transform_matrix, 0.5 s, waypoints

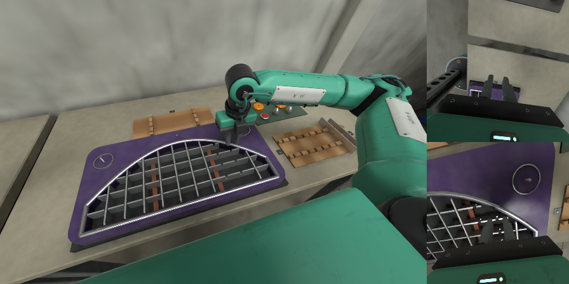R 440 -185 943, 0 1 -100, 0 -100 -1, 22. L 414 482 1107, 0 0 -100, 100 0 0, 22. Base. Head -17 50. Camera 127 -22 1350, 61 -19 -77, -29 -96 0
right matrix: 1.000 0.001 -0.004 0.440 0.001 -1.000 0.010 -0.185 -0.004 -0.010 -1.000 0.943; gripper: 0.022
left matrix: -0.002 1.000 0.004 0.414 1.000 0.002 0.001 0.482 0.001 0.004 -1.000 1.107; gripper: 0.022
base: 0.000 0.000 0.000
head: -0.296 0.873

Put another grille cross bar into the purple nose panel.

right matrix: 1.000 0.001 -0.009 0.432 0.001 -1.000 0.004 -0.368 -0.009 -0.004 -1.000 0.942
left matrix: -0.002 1.000 0.002 0.414 1.000 0.002 0.000 0.482 0.000 0.002 -1.000 1.107
